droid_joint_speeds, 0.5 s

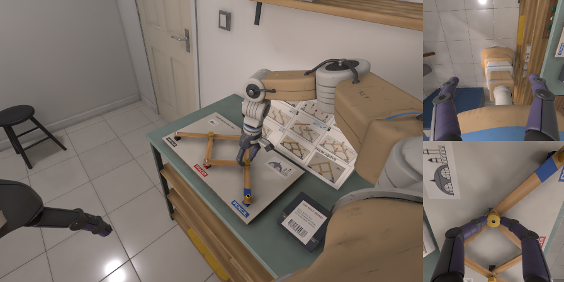R joints 80 56 -100 69 -70 1 15, 396 -496 65, 0 0 -100, 2 100 0, 20, tips 0 -18 146, 0 18 146. L joints 127 2 -90 105 -81 36 -74, 284 48 350, -1 0 -100, 0 -100 0, 126, tips 0 75 146, 0 -74 147. Torso joints 586. Base. Head -40 42. Camera 81 -57 642, 57 -48 -67, -64 -77 0

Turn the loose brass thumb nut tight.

[-0.24, 0.00, 0.45, -0.08, -0.17, -0.18, 2.01, 0.96, 0.000, 0.000, 0.000, 0.000, 0.000, 0.000, 0.00, 0.00, 0.00, 0.00, 0.00, 0.00, 0.00, 0.00, 0.000, 0.000, 0.000, 0.000, 0.000, 0.000, -0.001, 0.000, 0.000, 0.000, 0.00, 0.00]
